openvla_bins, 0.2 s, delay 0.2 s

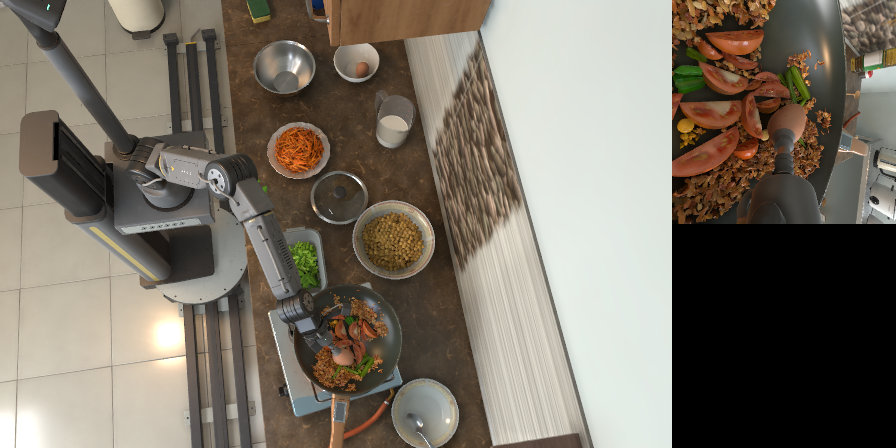R 3 332 1475, 50 68 53, 42 35 -84, 0. Base. Camera 1662, 2 -32 -95

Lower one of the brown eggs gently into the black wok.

128 129 132 128 128 128 0 128 128 128
